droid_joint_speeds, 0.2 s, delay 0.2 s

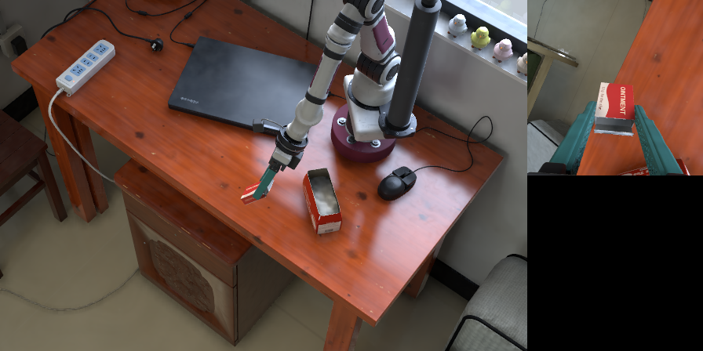R joints -40 15 142 -116 10 -4, 291 198 112, 43 18 -88, -37 -86 -35, 49. Camera 439 1231 1744, -8 -54 -84, -99 11 2

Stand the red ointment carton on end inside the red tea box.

[0.39, -0.13, -0.28, -0.16, -1.44, 0.44, 0.43]
